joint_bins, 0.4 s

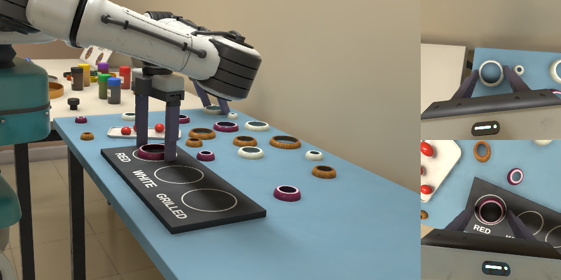R joints 70 26 -80 114 74 -98 80, 367 -65 27, 0 0 -100, 9 -100 0, 95. L joints 70 13 -53 36 42 -65 23, 755 241 17, 47 4 -88, 8 -100 0, 77. Torso joints 381. Camera -146 -954 361, 57 77 -29, 81 -58 5

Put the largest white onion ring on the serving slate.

132 128 133 129 134 123 128 189 130 130 129 134 128 122 129 147 128
